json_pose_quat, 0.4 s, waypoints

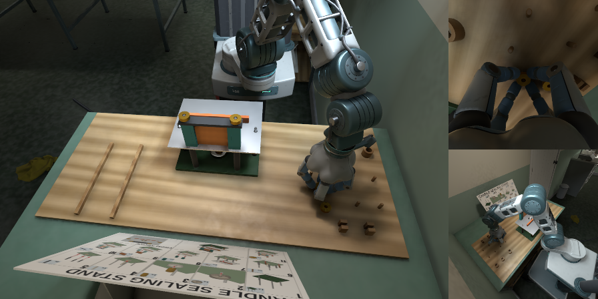R 560 222 887, -1 0 -100, 95 -32 -1, 21, tips 0 -21 157, 22 0 157, 0 19 157, -19 0 157. Base. Camera 927 31 1500, -61 -9 -78, -7 100 -6
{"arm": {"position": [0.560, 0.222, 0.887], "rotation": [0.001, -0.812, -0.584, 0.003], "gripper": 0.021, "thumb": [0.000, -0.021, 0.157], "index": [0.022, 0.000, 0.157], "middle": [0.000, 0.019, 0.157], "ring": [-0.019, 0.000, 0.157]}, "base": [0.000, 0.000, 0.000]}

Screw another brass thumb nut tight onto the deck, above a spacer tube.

{"arm": {"position": [0.519, 0.196, 0.956], "rotation": [0.000, -0.800, -0.600, 0.001], "gripper": 0.006, "thumb": [0.000, -0.010, 0.152], "index": [0.006, 0.000, 0.149], "middle": [0.001, 0.000, 0.147], "ring": [-0.003, 0.000, 0.149]}}
